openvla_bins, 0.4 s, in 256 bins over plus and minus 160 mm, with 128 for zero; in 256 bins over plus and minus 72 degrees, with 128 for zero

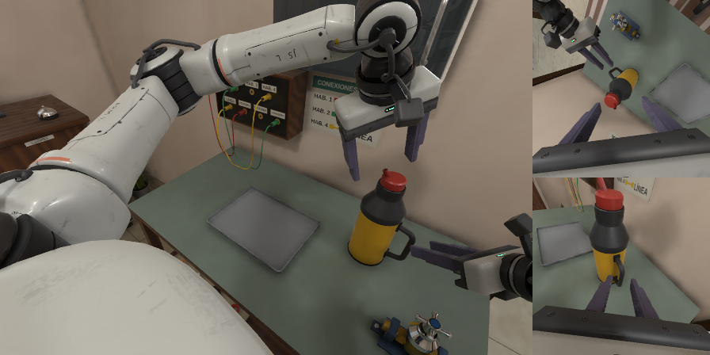R 361 162 544, -19 7 98, 97 -13 20, 42. L 219 -27 457, 35 56 75, -92 34 17, 94. Base. Head 48 37. Camera 599, 0 -80 -60

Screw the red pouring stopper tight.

138 125 79 128 128 128 83 125 128 126 130 130 126 188 128 128 128 128 128
